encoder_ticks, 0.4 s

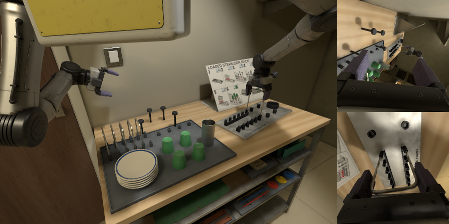R joints 65 54 -102 74 84 -55 -113, 515 -439 146, 0 1 -100, -69 -72 0, 85. L joints -33 0 25 136 69 -73 21, 277 248 266, 65 -61 -45, 24 -39 89, 94. Torso joints 577. Base. Camera -374 -212 474, 86 25 -45, 25 -97 -6
2790,2661,887,2890,3003,1418,764,85,1672,2047,2337,3599,2833,1223,2287,94,577,0,0,2048

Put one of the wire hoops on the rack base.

2781,2653,889,2877,3003,1425,768,75,1673,2047,2337,3599,2833,1222,2288,94,577,0,0,2048
